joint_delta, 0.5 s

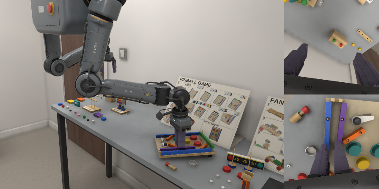R joints -16 -11 38 106 5 -83 -18, 252 -449 70, 3 -7 -100, 44 90 -5, 15. L joints -3 4 4 120 4 -104 19, 434 302 251, 22 7 -97, -43 90 -3, 94. Torso joints 615. Base. Camera -486 -938 536, 68 67 -28, 71 -71 3

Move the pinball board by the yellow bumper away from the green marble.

R514559463479279483252524
